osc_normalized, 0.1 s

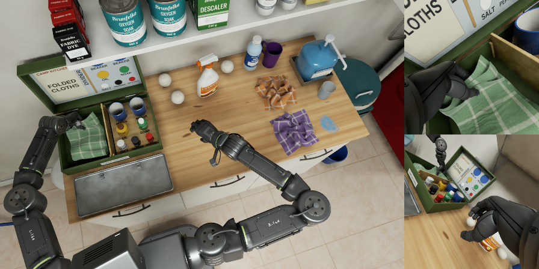R 462 -286 1082, 32 19 -93, 80 47 37, 37, tips 13 15 105, 17 64 105, 3 65 105, -10 65 102, -23 66 92. L 700 171 946, -18 -20 -96, -98 6 18, 3, tips 13 -31 105, 18 -47 106, 3 -46 106, -12 -45 103, -25 -45 93. Base. Camera 86 -178 2077, 35 -12 -93, -30 -95 1

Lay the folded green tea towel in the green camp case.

[0.000, 0.000, 0.000, 0.000, 0.000, 0.000, 0.06, 0.000, 0.000, 0.000, 0.000, 0.000, 0.000, 0.000, 0.000, 0.000, 0.000, 0.000, 0.000, 0.000, 0.000, 0.000, 0.000, 0.000, 0.000, 0.000, 0.000, 0.000, 0.17, 0.000, 0.018, 0.002, -0.005, -0.027, 0.001, 0.001, -0.031, -0.002, -0.002, -0.021, -0.006, 0.000, 0.000, 0.000, 0.000, 0.000, 0.000]
